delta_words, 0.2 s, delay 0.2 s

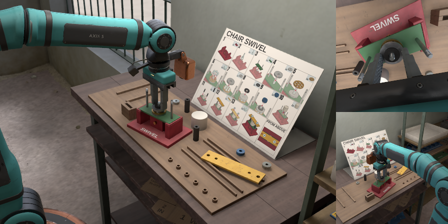R -25 643 1118, 1 100 0, -62 0 79, 37. Camera 757, 0 52 86, 100 0 0

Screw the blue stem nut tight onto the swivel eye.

R right 1 up 15 near 1 open 1
